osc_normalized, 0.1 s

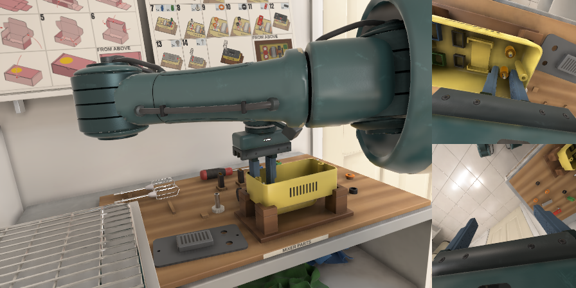R 416 -27 1236, 0 0 -100, 0 100 0, 110. L 315 368 965, 0 0 -100, -49 87 0, 23. Base. Camera -270 352 1213, 95 18 -25, 16 -98 -9

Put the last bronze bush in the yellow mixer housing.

[0.000, 0.000, 0.000, 0.000, 0.000, 0.000, -1.00, 0.000, 0.000, 0.000, 0.000, 0.000, 0.000, 0.47, 0.000, 0.000, 0.000]
